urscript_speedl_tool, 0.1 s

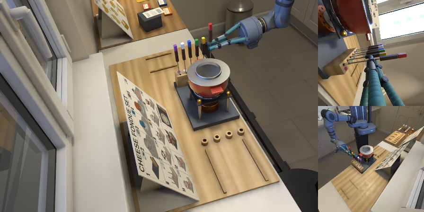R 128 660 916, -95 16 -26, 0 -86 -51, 7. Base. Camera 1662, -10 73 68, 99 13 0

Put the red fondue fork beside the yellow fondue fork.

speedl(in_tool([0.047, -0.084, 0.013, 0.00, 0.00, 0.00]), a=5)
rq_move(255)
set_base([0.000, 0.000, 0.00])
